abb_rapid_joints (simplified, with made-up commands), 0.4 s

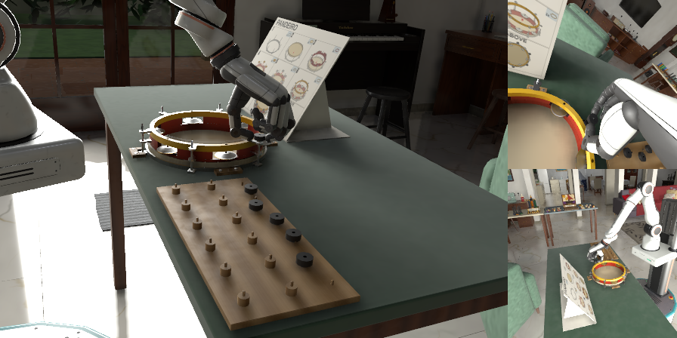R joints 11 15 130 -88 23 103, 559 -154 56, 0 0 -100, 71 -70 0, 11, tips 24 42 155, 25 87 157, 9 62 105, -14 57 94, -30 56 84. Torso joints 489. Base. Camera -146 -936 426, 61 69 -38, 76 -64 6
MoveAbsJ [10.8,14.9,130.2,-87.5,23.2,103.4], v10, fine, tool0;
g_MoveTo 10.7;
Set_thumb [23.9,42.2,154.6];
Set_index [24.9,86.9,156.9];
Set_middle [9.0,61.5,105.3];
Set_ring [-14.0,57.0,93.9];
Set_little [-30.2,55.9,84.3];
Set_torso [489.0];
Set_base [0.0,0.0,0.0];

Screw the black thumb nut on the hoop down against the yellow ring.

MoveAbsJ [8.0,16.5,127.8,-81.0,31.9,103.1], v80, fine, tool0;
g_MoveTo 0.0;
Set_thumb [24.9,47.5,152.7];
Set_index [25.9,84.2,154.9];
Set_middle [9.0,61.0,99.0];
Set_ring [-14.0,57.0,88.5];
Set_little [-29.2,56.4,79.3];
Set_base [0.1,-0.1,0.0];
